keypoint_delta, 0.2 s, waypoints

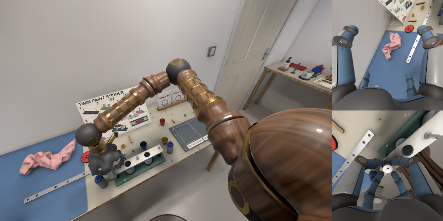R -266 652 269, 1 100 -1, 51 -1 -86, 39, tips 0 -30 179, 29 0 179, 0 29 179, -30 0 179. L -717 459 118, 15 54 83, 99 -12 -10, 195, tips 0 110 179, 110 0 179, 0 -110 179, -110 0 179. Base. Camera 769, 0 68 73, 100 0 0

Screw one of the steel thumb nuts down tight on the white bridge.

R501500500485500482513500519t500500500i500500500m500500500r500500500 L500500500501500500501500500m500500500r500500500 B500500500
